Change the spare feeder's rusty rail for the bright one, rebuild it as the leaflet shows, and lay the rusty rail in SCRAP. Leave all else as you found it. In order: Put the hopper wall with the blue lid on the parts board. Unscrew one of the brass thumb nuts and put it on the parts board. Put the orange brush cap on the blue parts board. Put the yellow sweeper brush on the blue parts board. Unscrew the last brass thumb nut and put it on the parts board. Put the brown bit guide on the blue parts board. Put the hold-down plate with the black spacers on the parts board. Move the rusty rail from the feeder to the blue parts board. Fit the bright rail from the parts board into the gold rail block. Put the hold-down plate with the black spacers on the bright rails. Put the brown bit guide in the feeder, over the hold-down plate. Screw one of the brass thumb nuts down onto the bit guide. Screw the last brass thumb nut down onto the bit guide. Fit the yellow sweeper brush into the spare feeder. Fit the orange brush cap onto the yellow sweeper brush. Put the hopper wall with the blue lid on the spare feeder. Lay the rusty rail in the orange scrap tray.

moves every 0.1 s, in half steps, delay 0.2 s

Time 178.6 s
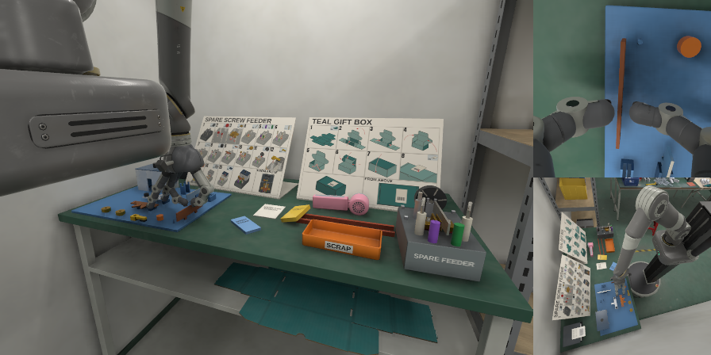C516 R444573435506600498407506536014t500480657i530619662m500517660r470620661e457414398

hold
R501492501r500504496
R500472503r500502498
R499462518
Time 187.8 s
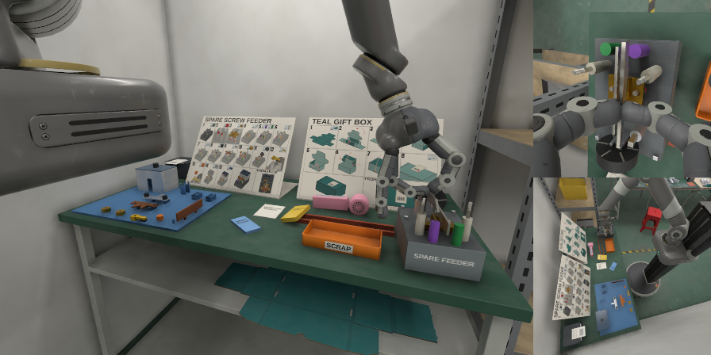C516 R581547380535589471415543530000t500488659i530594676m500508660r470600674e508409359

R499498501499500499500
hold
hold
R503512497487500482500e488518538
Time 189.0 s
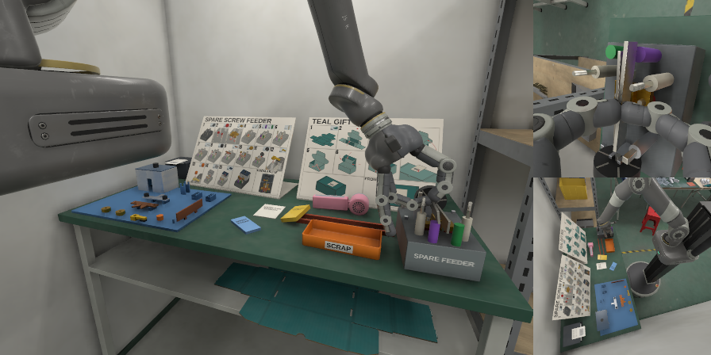C516 R583552379551577461425562523000t500488659i530594676m500507660r470599675e504416374

R497502500r500496501
R500502500503500508500
R506500497506500520500
R513498493510500527500
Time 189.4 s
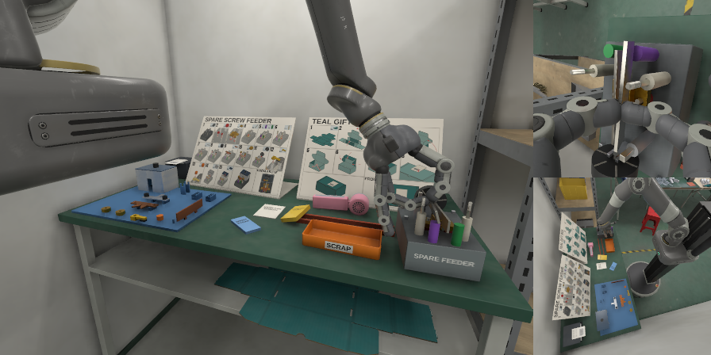C516 R582552380549578461423560524000t500488659i530594676m500508660r470595676e504416373

R514500494512502531500
R514502494510500532500
R514504494512500534500
R514506494512500534500
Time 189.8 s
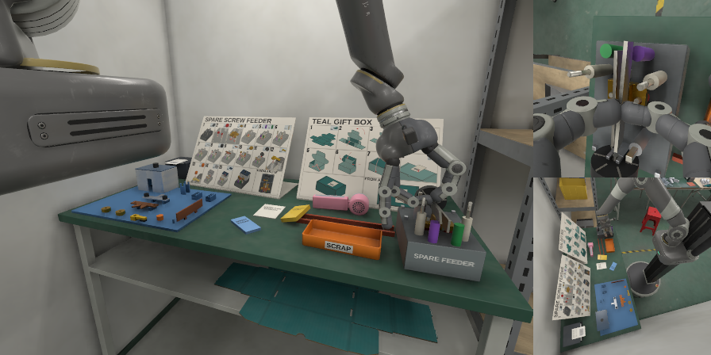C516 R584551379533588466414543528000t500488659i530594676m500507660r470594676e511415363

R513506496510500530500
R507508498507500518500
hold
hold
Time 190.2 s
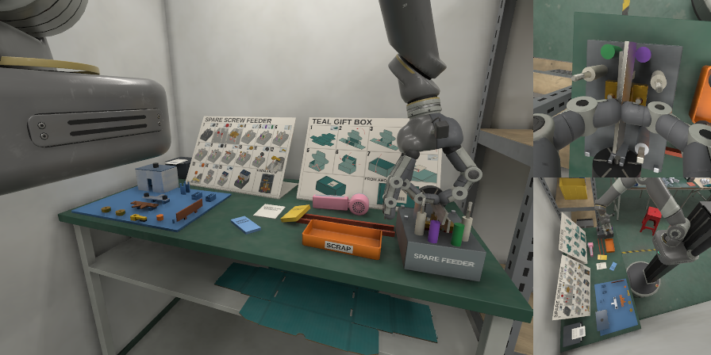C516 R586552378513596474407521530000t500488659i530594676m500507660r470594676e520419351

hold
R497502500500500503500
R497502500501500504500
R497500500502502507500
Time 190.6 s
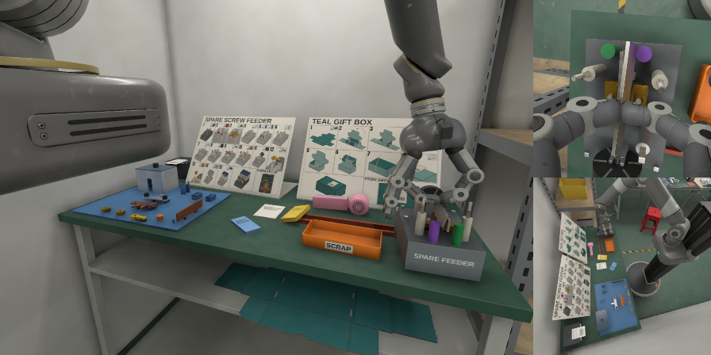C516 R586552378512596475407519530000t500488659i530594676m500507660r470594676e521419349

R496500501503502508500t500514489m500483490
R497500503503500508500
R497500500503502508500
R499500501503502508500
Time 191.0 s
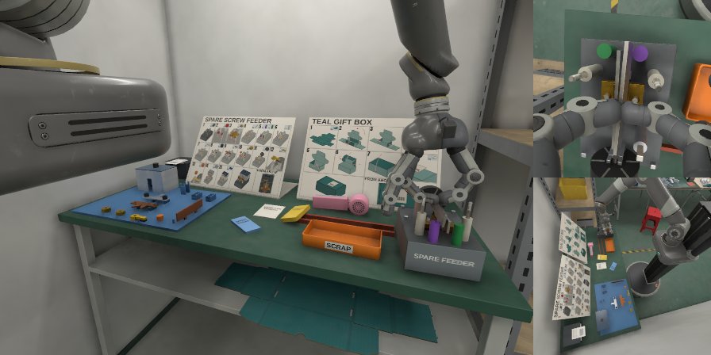C516 R586552378507597476406515531000t500488659i530594676m500508660r470594676e522420347

R500500500502500507500
R500502500
hold
hold
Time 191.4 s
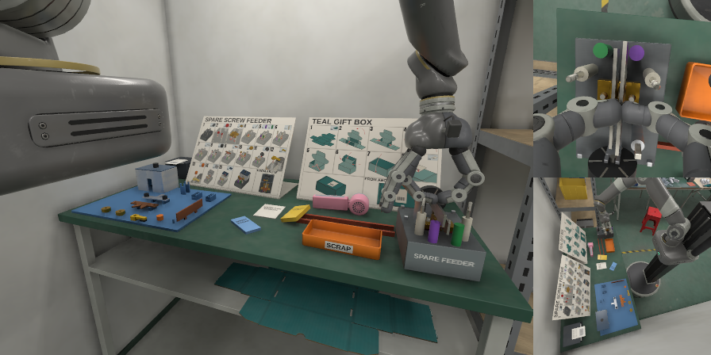C516 R585552379502598478406509532000t500488659i530594676m500508660r470594676e524422346

hold
R500498500
R500494500
R503494500496500501500
